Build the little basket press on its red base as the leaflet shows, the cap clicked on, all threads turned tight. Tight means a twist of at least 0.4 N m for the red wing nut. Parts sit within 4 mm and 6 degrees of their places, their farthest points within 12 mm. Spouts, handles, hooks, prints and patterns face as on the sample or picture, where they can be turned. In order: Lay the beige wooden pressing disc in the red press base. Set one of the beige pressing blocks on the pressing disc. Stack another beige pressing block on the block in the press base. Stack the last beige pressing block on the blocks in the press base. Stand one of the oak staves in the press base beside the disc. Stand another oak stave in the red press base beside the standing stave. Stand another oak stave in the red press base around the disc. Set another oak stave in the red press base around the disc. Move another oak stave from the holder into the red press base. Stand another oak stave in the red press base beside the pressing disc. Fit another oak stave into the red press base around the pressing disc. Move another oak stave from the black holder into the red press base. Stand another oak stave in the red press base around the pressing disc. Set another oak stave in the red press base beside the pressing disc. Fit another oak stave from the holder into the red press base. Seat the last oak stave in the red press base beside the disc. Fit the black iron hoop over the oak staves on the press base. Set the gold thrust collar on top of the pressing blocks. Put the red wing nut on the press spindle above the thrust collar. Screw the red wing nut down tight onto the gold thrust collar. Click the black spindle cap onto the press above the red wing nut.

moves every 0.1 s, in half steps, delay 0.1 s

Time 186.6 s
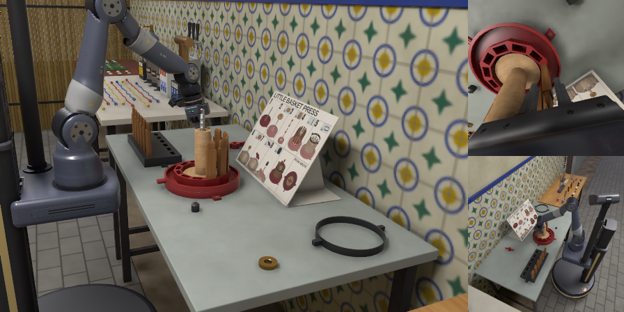C519 R478612617524597496514501599032e411500581

R450506509501528507500
R443506513503532509500
R440506515503536509500
R440506515503536509500
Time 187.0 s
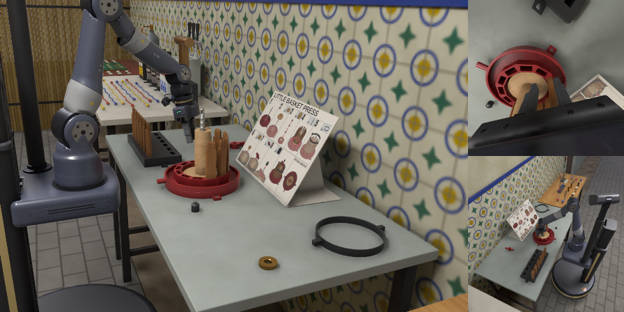C519 R467613619518598493534501594032e407500582

R440506515504536507500
R440504515505536509500
R439504517505536509500
R442506517507536507500
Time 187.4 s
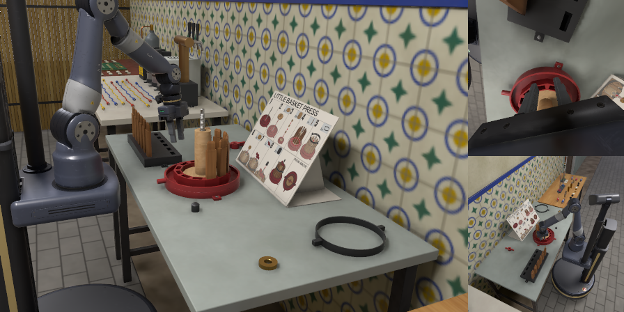C519 R454614623511599491559501581032e404499582

R443506518507536507500
R440504518507536507500
R440504518508536506500
R446504518508536506500
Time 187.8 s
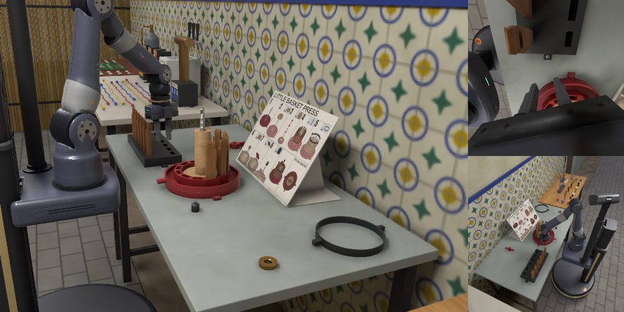C519 R441616627504600494578500562032e401498581

R453504517507532504500
R467504518506526503500
R480502519506520503500
R482500531503512503500
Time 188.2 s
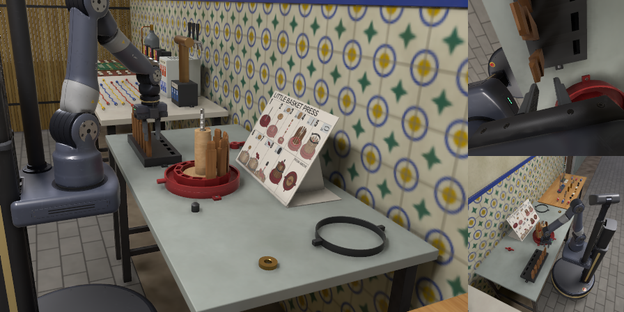C519 R432617631501600498590500543032e399498582

R482500539501504501500
R484500535
R488500525
R495498513
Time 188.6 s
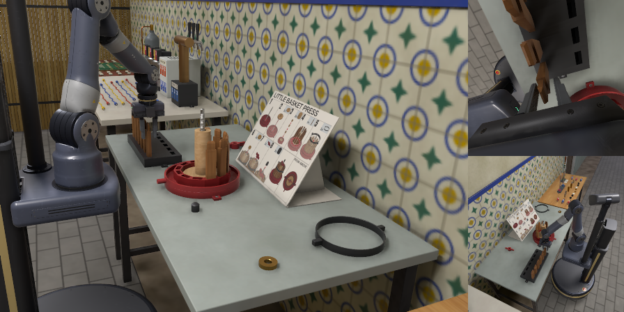C519 R428617639500600499592500540032e399499586

hold
R499500499
hold
R501500499500500500475
hold
